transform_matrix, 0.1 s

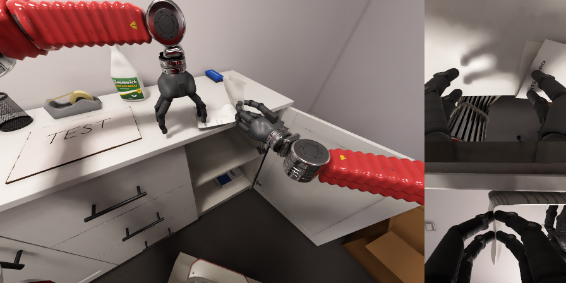R 606 40 874, 75 66 0, -66 75 -4, 0, tips 18 -6 147, 18 6 148, -18 7 148, -18 -7 148. L 515 212 856, 0 0 -100, 67 -74 0, 109, tips 18 63 147, 18 -63 147, -18 -62 147, -18 61 147. Head 16 44. Camera 190 23 1119, 69 20 -70, 28 -96 0
right matrix: 0.027 -0.660 0.751 0.606 -0.032 0.750 0.661 0.040 -0.999 -0.042 -0.001 0.874; gripper: 0.000; thumb: 0.018 -0.006 0.147; index: 0.018 0.006 0.148; middle: -0.018 0.007 0.148; ring: -0.018 -0.007 0.148
left matrix: 0.742 0.671 -0.003 0.515 0.671 -0.742 0.000 0.212 -0.002 -0.002 -1.000 0.856; gripper: 0.109; thumb: 0.018 0.063 0.147; index: 0.018 -0.063 0.147; middle: -0.018 -0.062 0.147; ring: -0.018 0.061 0.147
head: 0.279 0.769

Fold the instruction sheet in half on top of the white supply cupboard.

right matrix: -0.071 -0.663 0.745 0.613 0.085 0.740 0.667 0.034 -0.994 0.111 0.004 0.868; thumb: 0.019 0.027 0.125; index: 0.018 -0.038 0.113; middle: -0.018 -0.037 0.113; ring: -0.018 0.037 0.113
left matrix: 0.741 0.671 -0.005 0.545 0.671 -0.741 0.002 0.183 -0.002 -0.005 -1.000 0.863; thumb: 0.018 0.062 0.147; middle: -0.018 -0.063 0.147; ring: -0.018 0.063 0.147
